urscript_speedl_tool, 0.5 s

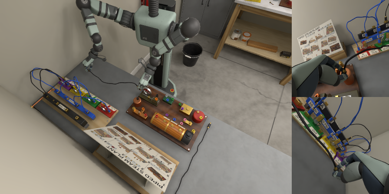R -485 898 796, -27 96 -5, -70 -23 -68, 3, tips 13 29 105, 13 50 106, 5 38 53, -9 36 47. L -87 847 591, -44 90 -3, 23 15 96, 2, tips 13 -30 104, 13 -51 105, 6 -38 53, -8 -37 46. Base. Camera 994, -4 86 52, 100 5 0

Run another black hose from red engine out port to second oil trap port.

speedl(in_tool([0.014, 0.050, -0.048, -0.16, 0.45, 0.52]), a=5) # right
rq_move(255) # right
set_thumb([0.000, 0.000, 0.000]) # right
set_index([0.000, 0.000, 0.000]) # right
set_middle([0.000, 0.000, 0.000]) # right
set_ring([0.000, 0.000, 0.000]) # right
speedl(in_tool([0.008, -0.053, 0.005, 0.08, 0.21, -0.21]), a=5) # left
rq_move(255) # left
set_thumb([0.000, 0.000, 0.000]) # left
set_index([0.000, 0.000, 0.000]) # left
set_middle([0.000, 0.000, 0.000]) # left
set_ring([0.000, 0.000, 0.000]) # left
set_base([0.000, 0.000, 0.000])
